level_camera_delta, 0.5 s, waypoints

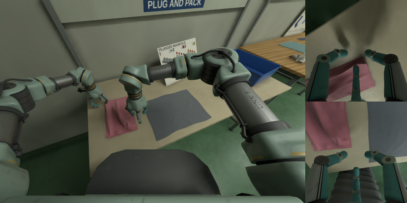R -72 470 319, 1 100 0, 95 0 -30, 50, tips 0 -33 147, 28 16 147, -28 17 147. L -365 571 505, 1 99 11, -43 -9 90, 50, tips 0 33 147, 28 -16 147, -28 -16 147. Base. Head 0 48. Camera 599, 0 75 66, 100 0 0

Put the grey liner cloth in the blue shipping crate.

R495469480499459500500t500500500i500500500m500500500 L540406504499487498501t500500500i500500500m500500500 B500500500
